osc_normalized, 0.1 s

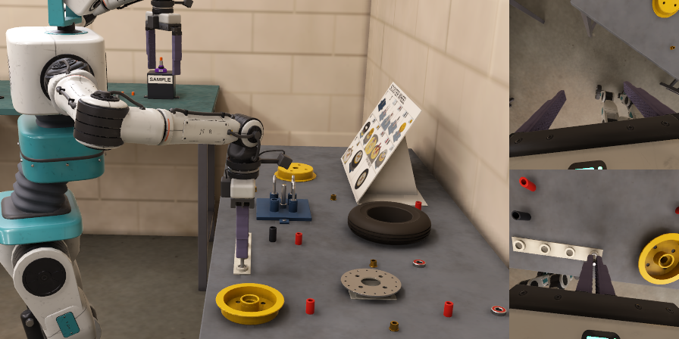R 352 -481 898, 0 0 -100, -36 -93 0, 6. L 387 334 1153, 0 0 -100, 32 -95 0, 128. Base. Camera -102 -1702 1486, 35 89 -30, 93 -36 2

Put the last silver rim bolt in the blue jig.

[0.006, 0.001, 0.118, 0.000, 0.000, 0.000, 0.99, 0.000, 0.000, 0.000, 0.000, 0.000, 0.000, -1.00, 0.000, 0.000, 0.000]
